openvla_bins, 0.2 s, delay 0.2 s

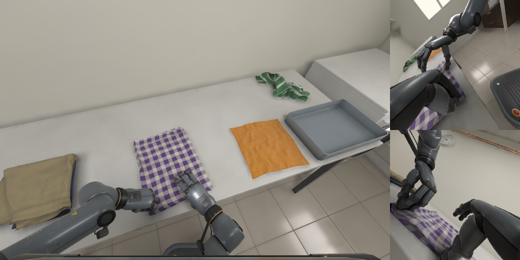R -40 225 655, -46 -4 89, -42 -87 -25, 81, tips 17 -2 123, 28 96 125, 6 96 125, -17 96 121. L -175 296 638, 1 62 79, -95 25 -18, 0, tips 16 -45 121, 24 -57 124, 6 -55 123, -13 -52 121. Base. Head 0 52. Camera 1504, 0 -62 -78

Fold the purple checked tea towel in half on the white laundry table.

128 128 128 128 128 128 227 128 129 129 128 128 128 128 128 128 128 128 128 127 128 127 128 128 128 0 128 128 128 128 128 128 128 128 128 128 128 128 128 128 128 128 128
